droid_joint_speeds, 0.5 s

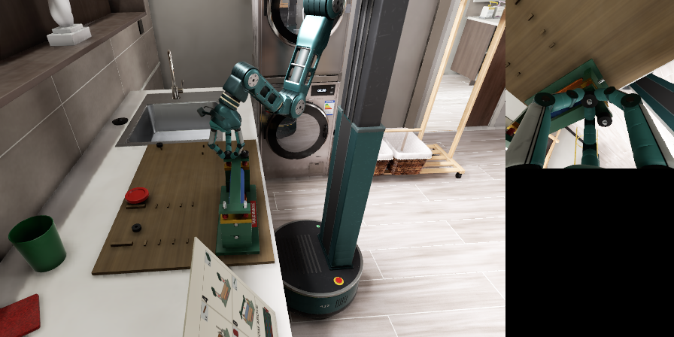R joints -42 21 112 -11 -93 -168, 422 276 176, 0 1 -100, -91 -42 -1, 19, tips 0 -18 151, 15 9 152, -16 9 152. Torso joints 835. Base. Camera 410 1110 672, -6 -83 -56, -100 9 -2

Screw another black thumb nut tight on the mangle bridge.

[-0.17, 0.11, -0.20, -0.74, -0.28, 0.93, 0.97, 0.000, 0.000, 0.000, 0.000, 0.000, 0.000, 0.000, 0.000, 0.000, 0.000, 0.000, 0.000, 0.000]
